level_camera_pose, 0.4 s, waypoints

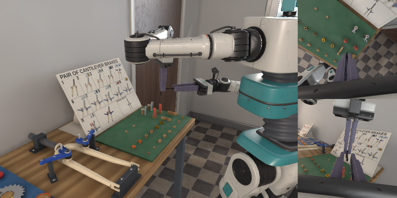R 136 354 1038, -97 0 -23, -23 -1 97, 20. L 70 351 1022, 0 100 0, -23 0 97, 4. Base. Camera 513, 0 37 93, 100 -1 0
R534589510403500477477499597020 L518588506500600500477500597004 B500500500

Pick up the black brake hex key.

R534589510403500477477500597022 L518584506500600500477500597000
